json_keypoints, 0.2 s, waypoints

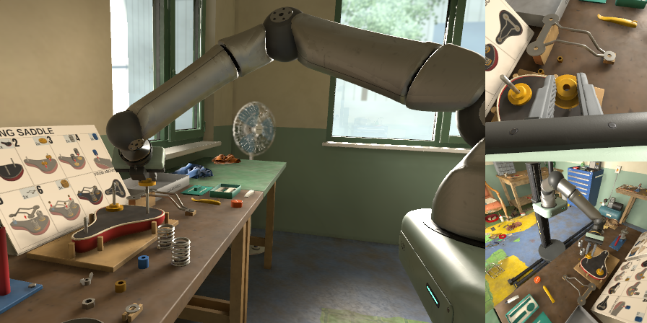R 708 -222 150, 30 -77 -56, -93 -36 0, 24. Base. Camera 269 483 313, 25 -96 -15, -97 -26 3
{"arm": {"points": [672.2, -129.3, 217.6, 728.5, -213.9, 150.1, 687.0, -229.9, 150.2]}, "base": [0.0, 0.0, 0.000]}

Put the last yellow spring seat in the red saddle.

{"arm": {"points": [672.1, -129.3, 211.6, 717.1, -218.3, 144.1, 698.4, -225.5, 144.1]}}
